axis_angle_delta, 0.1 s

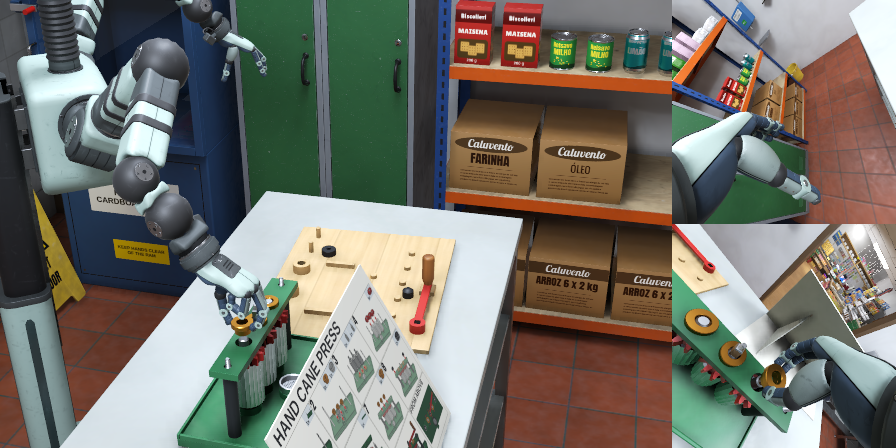R 205 -682 190, 0 -1 -100, 79 -61 1, 29, tips 13 18 104, 20 59 105, 6 59 106, -8 36 46. L 490 274 246, 0 0 -100, -100 0 0, 81, tips 13 10 103, 18 -89 104, 3 -89 105, -11 -90 102. Base. Camera -88 -1901 1013, 31 83 -47, 93 -36 -3

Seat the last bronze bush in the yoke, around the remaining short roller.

right position: 0.0 0.0 -0.2; rotation: -0.88 -0.48 0.00 0.2; gripper: 1.4; thumb: 0.1 1.7 -0.4; index: -0.1 -0.9 -0.2; middle: 0.0 -0.9 -0.3; ring: 0.0 0.0 0.0
left position: 0.0 0.0 0.0; rotation: -1.00 -0.01 -0.01 0.1
base: 0.0 0.0 0.0
